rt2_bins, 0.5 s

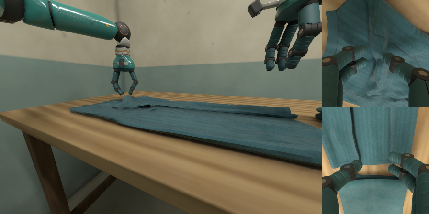R 534 -25 148, 0 0 -100, 98 18 0, 40, tips 0 -29 146, 12 28 147, -12 28 147. L 489 470 56, 0 1 -100, 61 -79 -1, 24, tips 0 20 146, 12 -21 147, -12 -20 147. Base. Head 34 15. Camera 165 53 114, 80 55 -26, 57 -82 0

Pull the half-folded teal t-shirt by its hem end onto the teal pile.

0 128 128 128 128 128 128 172 128 128 128 128 128 128 128 128 128 130 127 127 128 129 127 135 128 134 128 128 127 128 128 126 128 128 128 128 128 128
